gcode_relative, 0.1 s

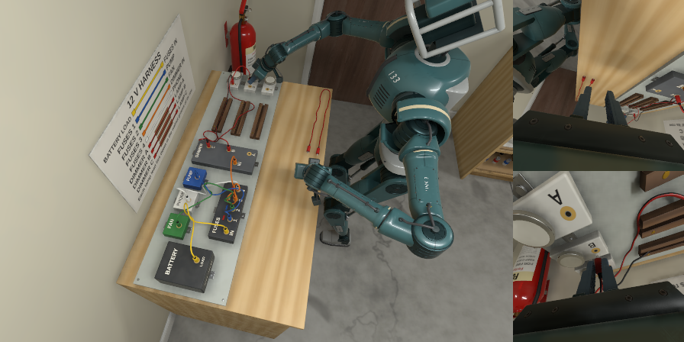R 632 -194 75, 55 -9 -83, 17 98 1, 13. L 311 282 148, 6 -62 -79, 100 9 1, 26. Base. Camera 375 860 1019, 11 -52 -85, -97 -22 1

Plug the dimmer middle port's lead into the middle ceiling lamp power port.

T1 G91 G1 X0.1 Y-0.6 Z-3.6 A0.0 B0.0 C0.0 S0.1
